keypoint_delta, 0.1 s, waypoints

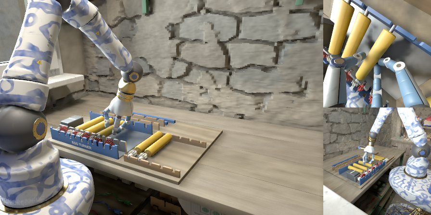R -190 385 887, -34 92 19, 81 39 -44, 24, tips 0 -38 147, 6 7 146, -10 7 145. Base. Camera 433, -1 32 95, 100 3 0

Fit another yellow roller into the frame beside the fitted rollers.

R500499500468486518531516483t500490500i526511500m480511501 B500500500
